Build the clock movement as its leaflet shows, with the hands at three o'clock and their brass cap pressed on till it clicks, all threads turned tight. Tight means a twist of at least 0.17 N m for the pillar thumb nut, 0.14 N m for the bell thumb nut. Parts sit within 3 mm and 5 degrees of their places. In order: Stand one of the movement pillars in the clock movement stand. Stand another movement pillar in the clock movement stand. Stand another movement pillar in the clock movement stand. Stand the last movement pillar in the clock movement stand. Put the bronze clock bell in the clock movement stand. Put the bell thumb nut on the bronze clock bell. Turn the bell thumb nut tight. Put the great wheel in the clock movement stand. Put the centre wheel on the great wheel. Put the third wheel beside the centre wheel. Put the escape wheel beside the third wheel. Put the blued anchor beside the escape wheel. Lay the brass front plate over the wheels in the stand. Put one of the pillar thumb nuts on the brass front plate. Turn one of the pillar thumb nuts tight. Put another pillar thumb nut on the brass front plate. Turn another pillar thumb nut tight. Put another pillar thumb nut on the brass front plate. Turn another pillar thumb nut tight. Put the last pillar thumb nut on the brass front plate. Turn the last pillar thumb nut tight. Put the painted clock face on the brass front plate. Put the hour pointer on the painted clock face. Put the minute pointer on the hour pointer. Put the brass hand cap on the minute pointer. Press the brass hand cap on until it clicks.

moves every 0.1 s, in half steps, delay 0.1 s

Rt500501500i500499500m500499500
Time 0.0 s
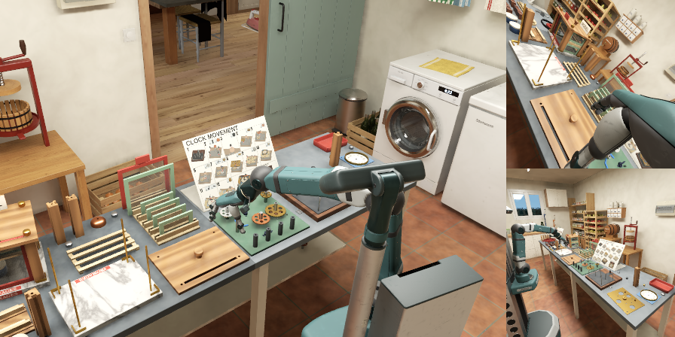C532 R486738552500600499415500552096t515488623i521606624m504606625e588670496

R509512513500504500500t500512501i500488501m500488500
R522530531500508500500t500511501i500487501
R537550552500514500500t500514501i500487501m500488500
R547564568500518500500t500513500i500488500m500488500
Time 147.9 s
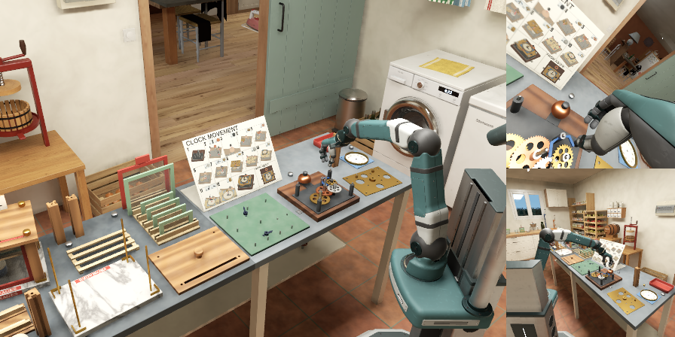C532 R586753679500600501455500589024t515527624i521566625m504567625e640675579

B465500512
B454499515
B445499519
B439499521
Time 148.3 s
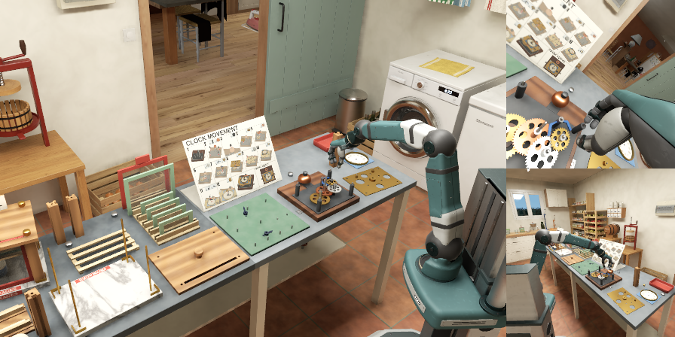C532 R597753677500600501451500587024t515527624i521566625m504567625e652675579

R498500499 B434499522
B431498524
B431498525
B432499523
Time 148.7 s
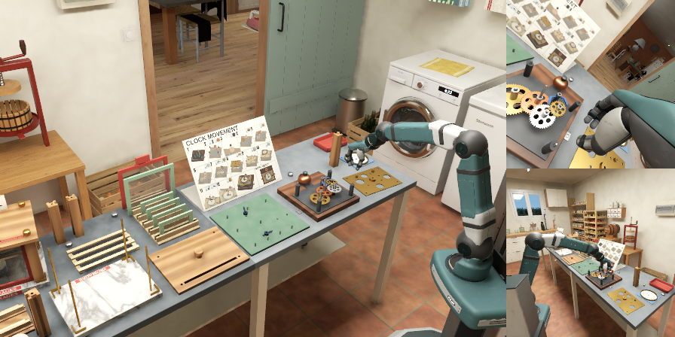C532 R616753673500600501445500584024t515527624i521566625m504567625e677675579

B438499520
B445499520
B453499518
R501500503 B464499512
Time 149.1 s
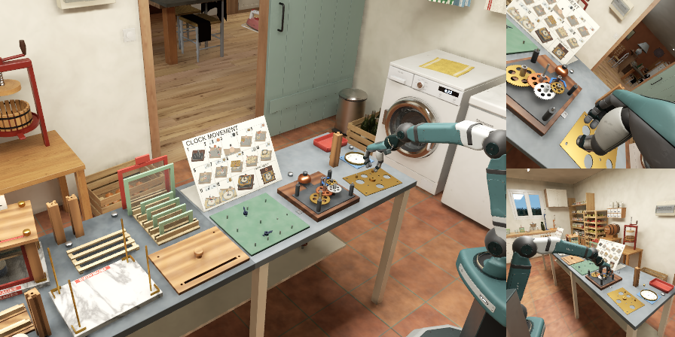C532 R633753671500600501440500580024t515527624i521566625m504567625e701675581

R499500502 B476500507
B489500503
hold
hold
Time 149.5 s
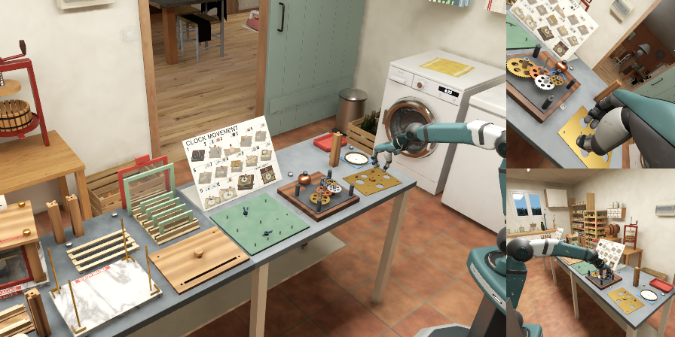C532 R640753671500600501439500579024t515527624i521566625m504567625e711675582

hold
hold
Ri500501500 B500500500
Rt499493501i501509502m500504501
Rt499480502i502523502m501516502
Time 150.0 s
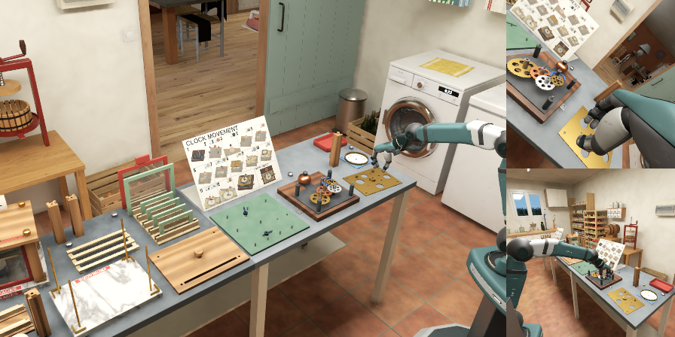C532 R639753671500600501439500579024t515527624i521567625m504567625e711675582

Rt500470500i502529500m502530501
Rt501469498i502527498m502534499
Rt501478497m502525498
Ri501510497
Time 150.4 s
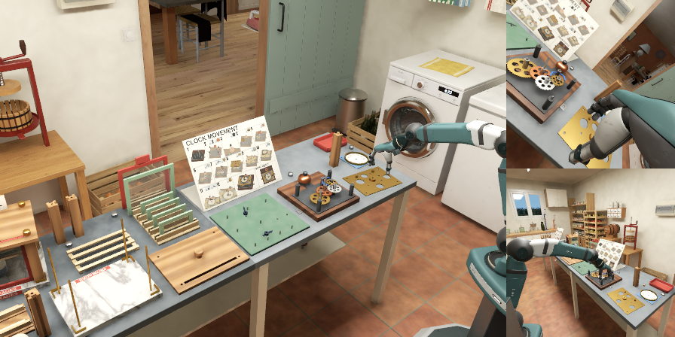C532 R639753671500600501439500579080t515500626i523596627m505594627e711675582

hold
Ri500503499
R501506506t500509501i500492500m500491500
R505518522500504500500t500511501i500490500m500488500
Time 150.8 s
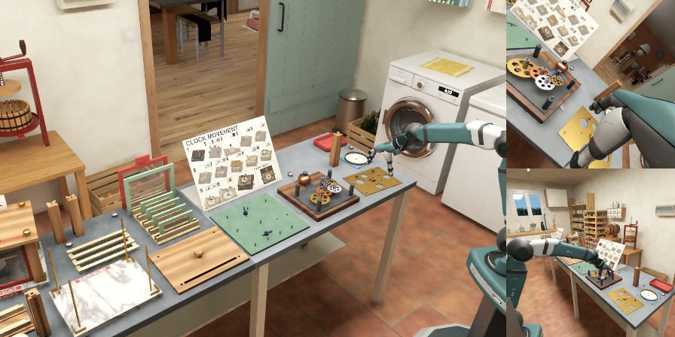C532 R639753671500600501439500579096t515488623i524602625m507606626e711675582

R510534543502508501500t500514501i500489500m500489500
R514548562503510502500t500512500i500490500m500489500
R518558571503510502500t500511500i500490500m500488500
R519562574503512502500t500505500i500496500m500489500
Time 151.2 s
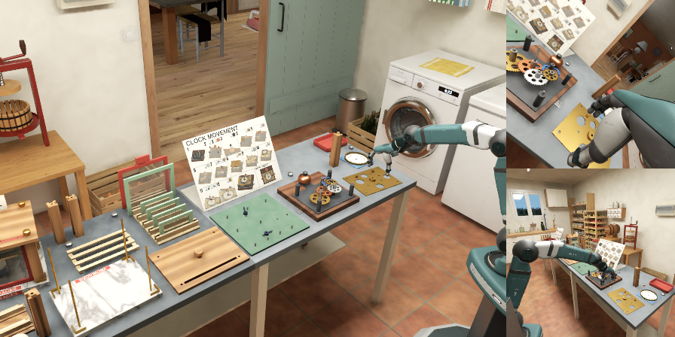C532 R641759678499600501443498582074t516503625i524590626m506593626e709677588

R519562577503512502500t500505500i500496500m500495500
R519560577503510502500t500502500i500500499m500500499
R520556572503510502500t500506500i500497500m500499500
R517546559503508502500t499500500i501500500
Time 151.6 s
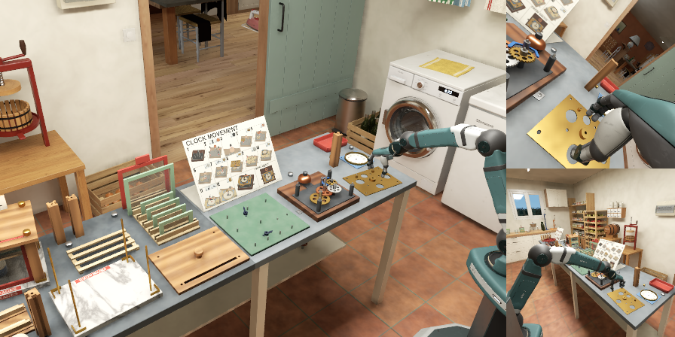C532 R645771694498600503449497586059t516510625i523584626m506584625e705684600

R513532542t500504500i500498500m500496500
R507516522t500499500i500499500m500499500
hold
R503500499502500501500
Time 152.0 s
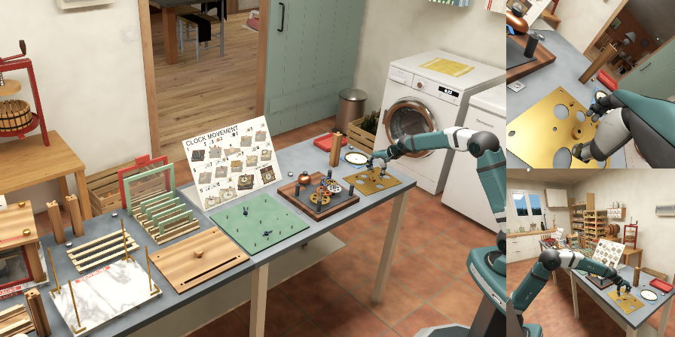C532 R647779703498600504452495588054t515513625i524582625m506581625e703689607

hold
hold
R503520499
R503540499
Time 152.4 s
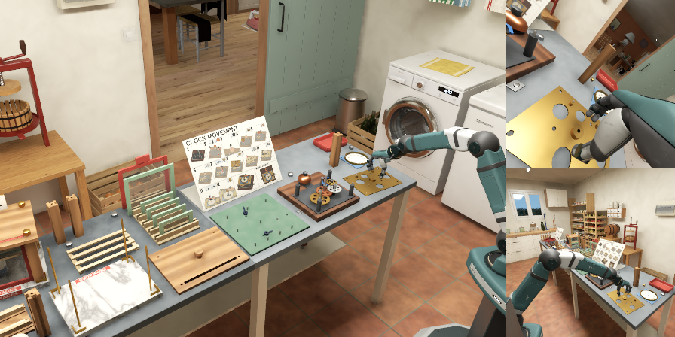C532 R647779703497600505453495588055t515512625i524582625m506582625e703689607

R502552501
R502544501
R501528498
R500510500
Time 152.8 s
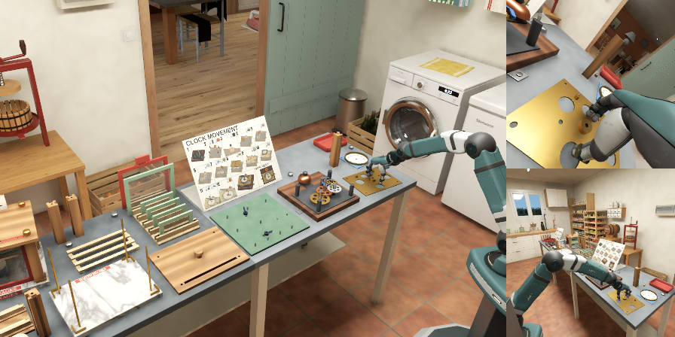C532 R648787703498600505453495588055t515512625i524582625m506582625e702692610

hold
R500500500
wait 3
R501500498
hold
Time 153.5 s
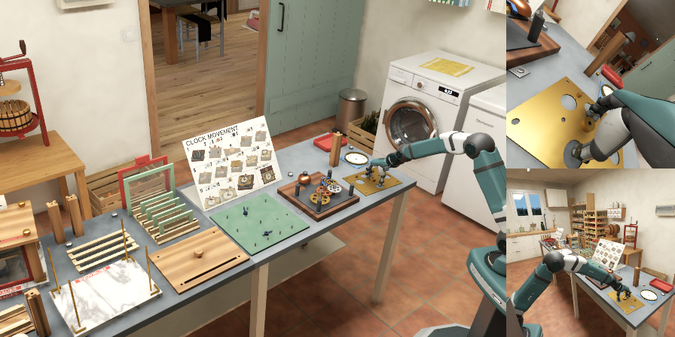C532 R648789703498600505453495588055t515512625i524582625m506582625e702692610

hold
hold
R510500480
R522500459
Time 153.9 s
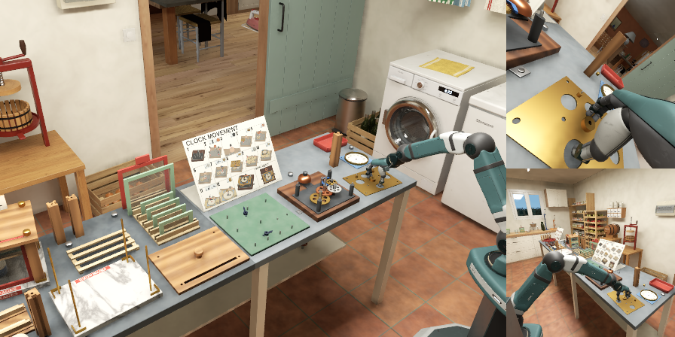C532 R648789702498600505453495588055t515512625i524582625m506582625e702692610

R530498443
R533500438
R533500438i500496500m500495499
R532500440i500495500
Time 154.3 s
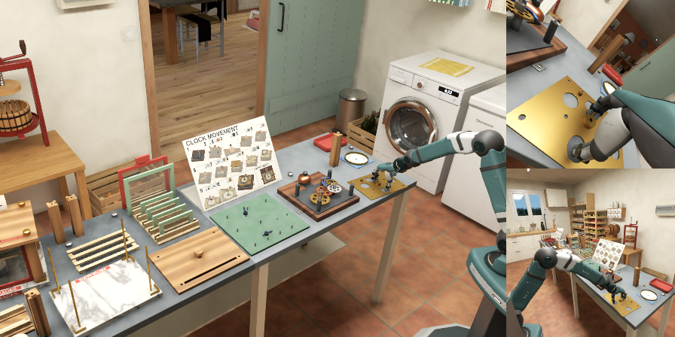C532 R653789692497600505453494588059t515512625i524585625m506586626e705686604

R531500441m500494499
R529500448i499495500m500494499
R519500467i499495500m500494499
Rm500494499
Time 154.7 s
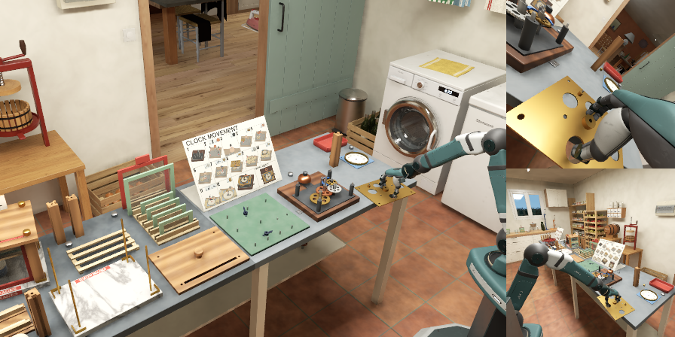C532 R659789681497600505453494588057t515511625i524583626m506584625e709681596

R502500497
hold
R502500497500500500500t500498500i499499500m500498500
R501502498505500503500m500499500
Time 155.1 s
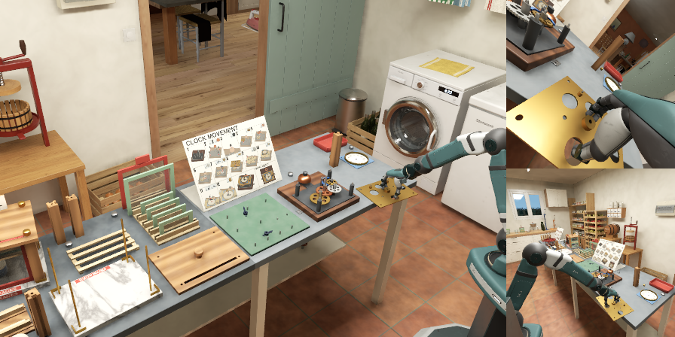C532 R660789680497600505453494588055t515511625i524582626m506582625e709680595

R500504500510500507500i499500500
R500504500516500508500m501500500
R500506500518500509500i500501500
R500506500518500509500i501502500m500501500
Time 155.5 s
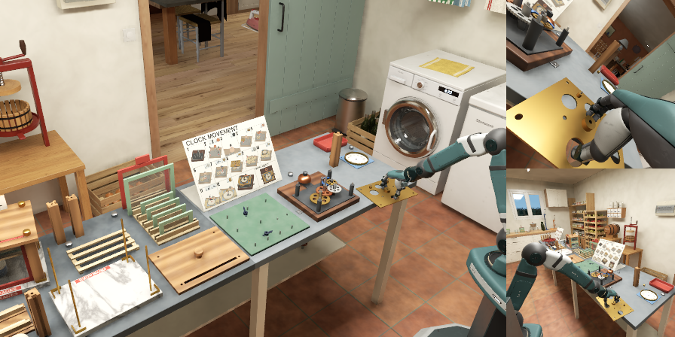C532 R659789681493599513453485587057t515510625i523582626m507582625e710680595

R500506500516500508500m500502500
R499506502516500508500
R500506500517500511500m500502500
R500506500517500511500
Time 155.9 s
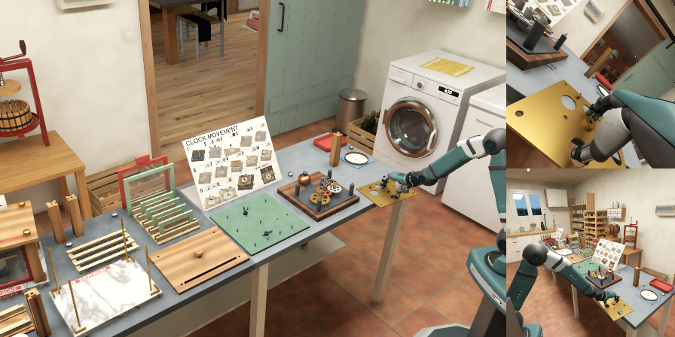C532 R659790681487596525454472584059t515510625i524584626m507583625e709680596

R500506500514500507500
R500504500509500504500
hold
hold
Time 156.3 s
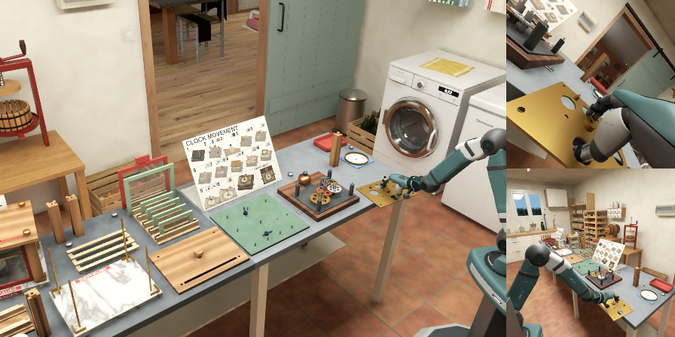C532 R659791682482593533456463582059t515510625i524584626m507584625e708681597

Rt500505500i500495500m500495500
hold
Rm500495500
Rt500504500i500495500m500495500
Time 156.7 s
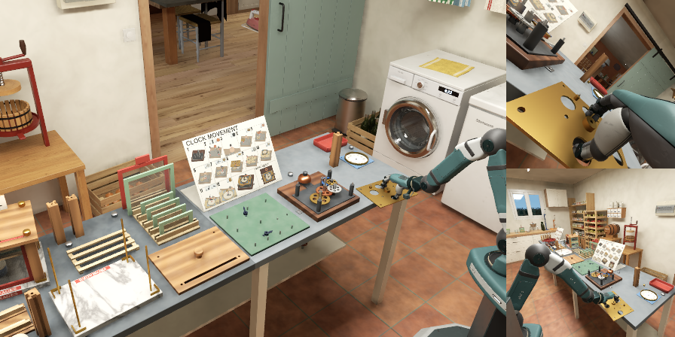C532 R659791682482593533456463582051t515513625i524580626m507580625e708681597

Rt500504500i500495500m500495500
Rt500504500i500494500m500495500
Rt500504500i500499500m499500500
Rt500504500m500501500
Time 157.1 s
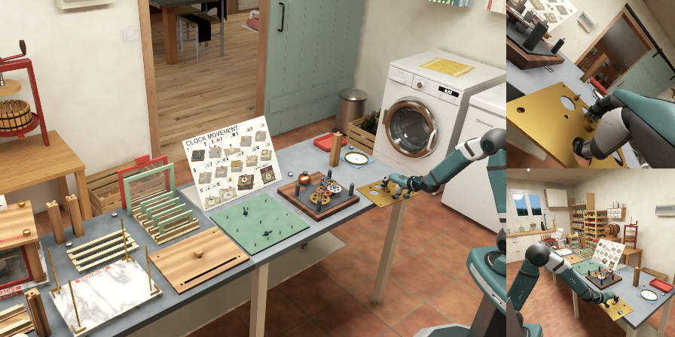C532 R659791682482593533456463582043t515518625i524575626m507576625e708681597

Rt500505500
Rt500505500
Rt500501500i500498500m500499500
Rt500512497i499492498m500493498
Rt502524493i498486497m499487496
Rt503533489i498482496m499483495
hold
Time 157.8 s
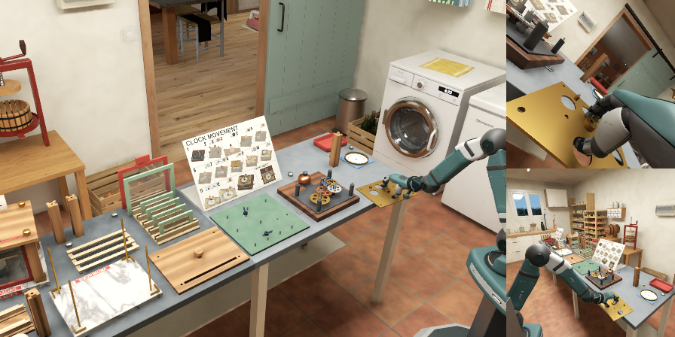C532 R659791682482593533456463582037t515523624i524575625m506576625e708681598

R500498500t503532489i498482496
hold
hold
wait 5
R502490501500500500500
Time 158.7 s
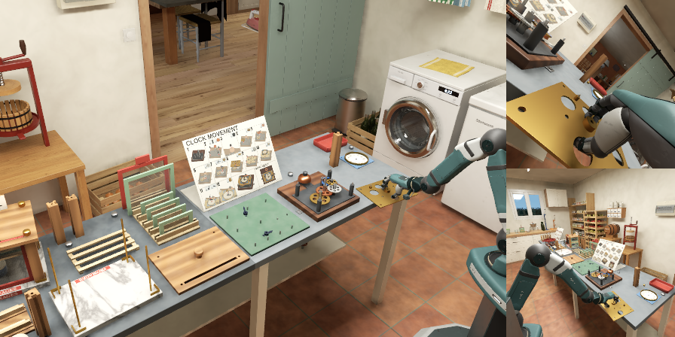C532 R659791682482592534456462581036t515523624i524574625m506575625e708682598

R502482501503500502500
R500478500505500503500
R502480497507500504500
R501480498507500504500
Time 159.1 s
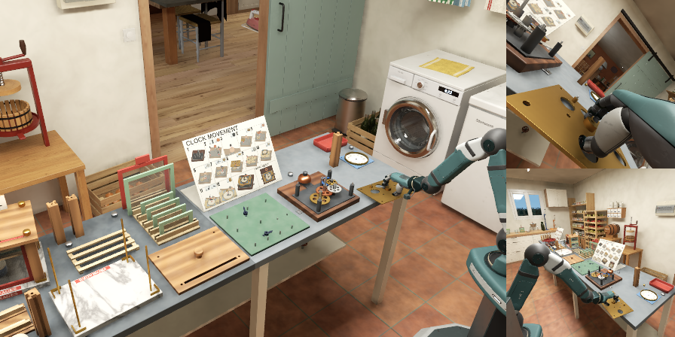C532 R659789682480591537457458580027t515529623i524571625m506572624e709681597

R501484498507500504500t502522492i498485496m500487496
R500482500508500505500
R501484498508500505500
R501484498508500505500
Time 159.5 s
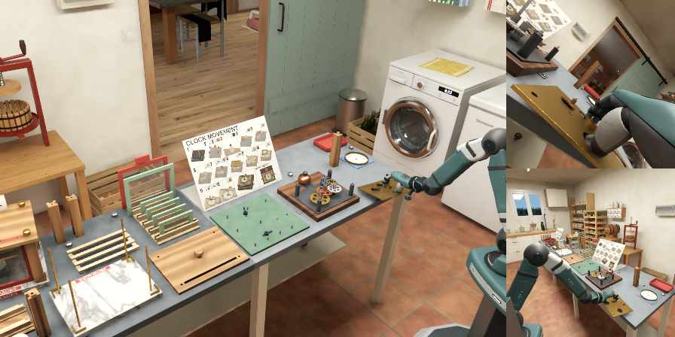C532 R659787682477588542458452577024t516532622i524571625m506571625e709681596

R502478497511500505500
R502476497511500505500
R502480497511500505500
R502484497510500507500
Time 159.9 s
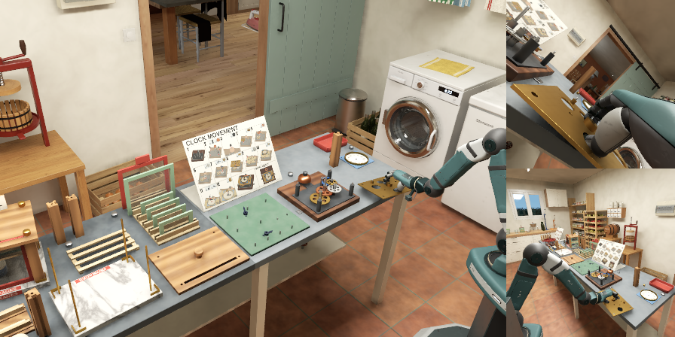C532 R659784682475584548460446574024t516531622i524570625m505571625e709680596

R502484497510500507500
R502482497508500505500
R502482497509500504500t501521494m500488495
R502480497509500504500
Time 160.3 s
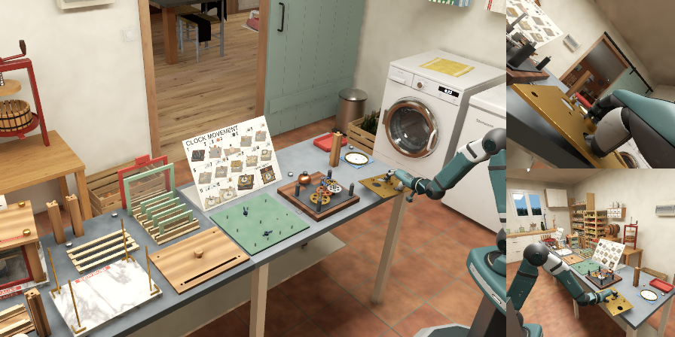C532 R659781682472580553462440571024t516531622i524570625m505571625e709681596

R502480497510500507500
R501472498508500505500
R501462498507500504500
R501446498505500503500
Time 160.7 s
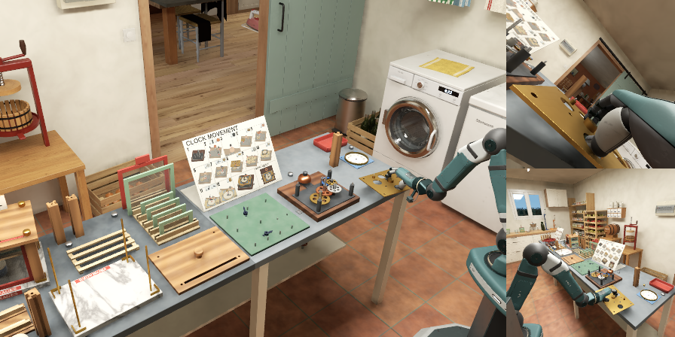C532 R659778682469576557464435567024t515530622i523569625m505570625e709680596

R502436497
R501426496
R501420496
R498418496
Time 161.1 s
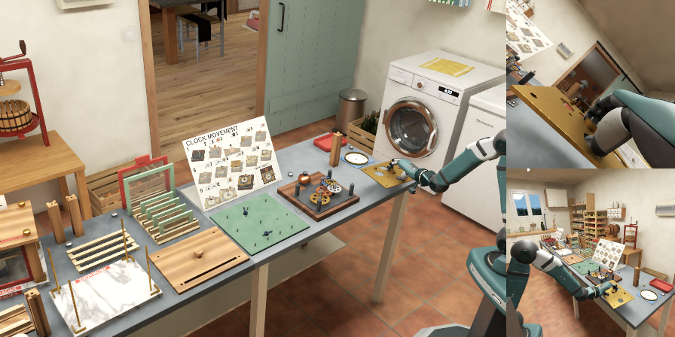C532 R659765682468575558465434566024t515530622i523569625m505570624e714676588

R496424495503498499500
R494440494
R497458493
R499474497
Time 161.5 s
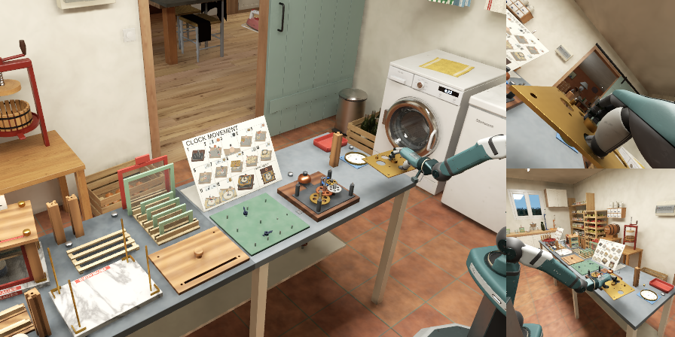C532 R658752681468574559464433565024t515530622i523569625m505570624e719672578

hold
hold
hold
R502494497500500500500 B500500503
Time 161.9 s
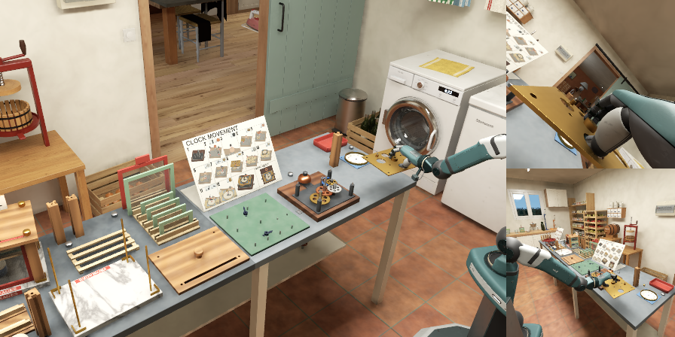C532 R657751681468574559464433565024t515530622i523569625m505570624e720672576

B500500511
B500500524
R499494497 B500500538
R498494496 B500500550
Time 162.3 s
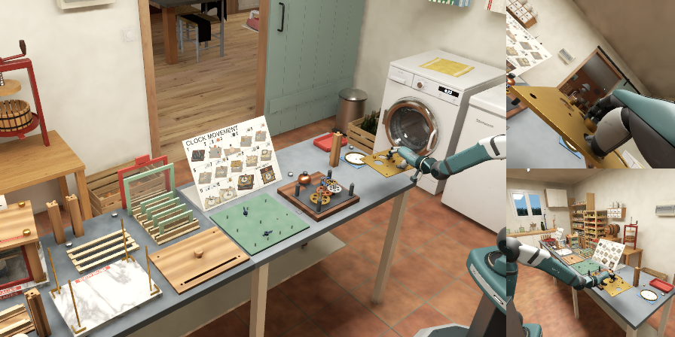C532 R653751677465575557461433564024t515530622i523569625m505570624e719672575

B500500560
R501492496 B500500569
B500500575
B500500579
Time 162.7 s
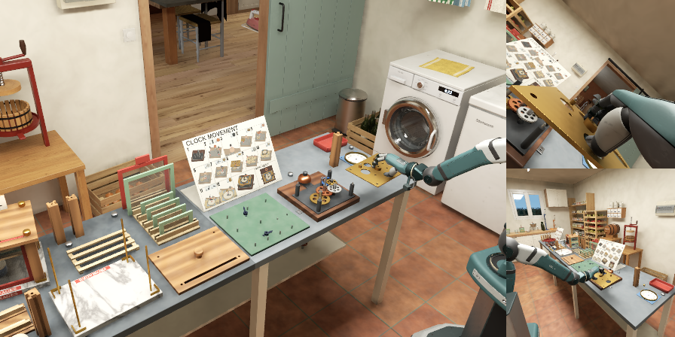C532 R633751659456575550450433556024t515530622i523569625m505570624e717672571

R500494497 B500500581
B500500582
B500500579
B500500574
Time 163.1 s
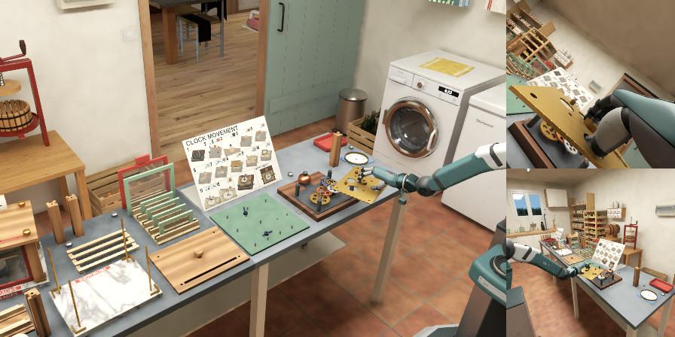C532 R614751631446575538439433543024t515530622i523569625m505570624e716672565

B500500567
R504494498 B500500559
B500500548
B500500535
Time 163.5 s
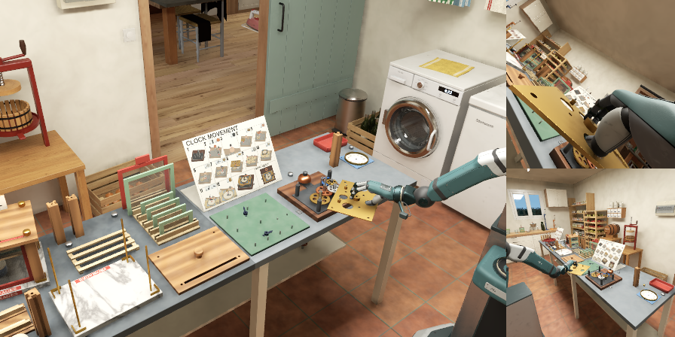C532 R603751606439575528432433531024t515530622i523569625m505570624e716672559

R503492501 B500500522
hold
R503494501 B504500496
B511500481
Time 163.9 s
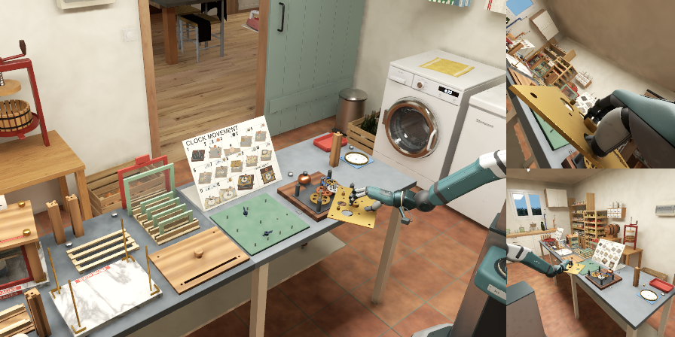C532 R601751599438575525431433527024t515530622i523569625m505570624e716672557

B520499467
R502494499 B527499454
B534498443
B540498434
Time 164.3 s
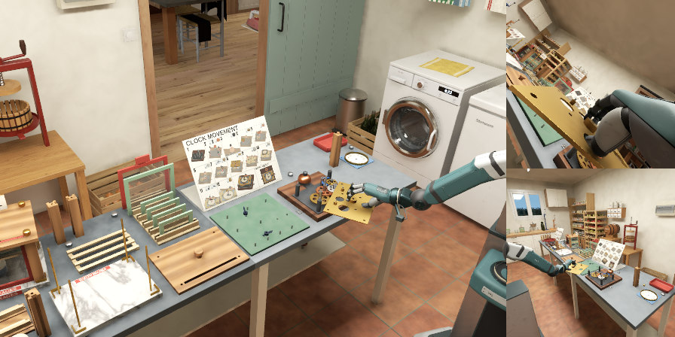C532 R600751606441575531434433534024t515530622i523569625m505570624e711672554

R503494501t501521493m501488495 B545497427
B547497423
B548496419
B548496421
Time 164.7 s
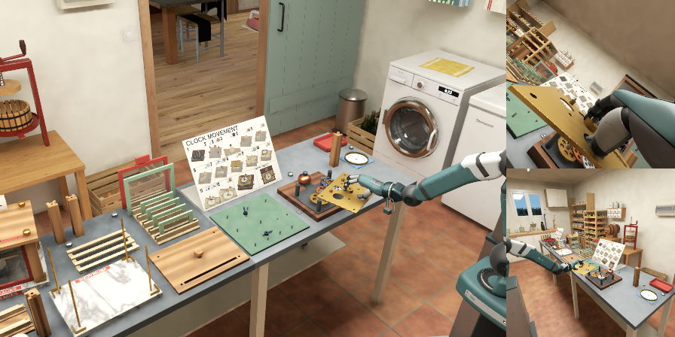C532 R600751623449575543442433547024t515530622i523569625m507570624e698672549

B547497424
B544497430
B538497437
R504492499 B533498446
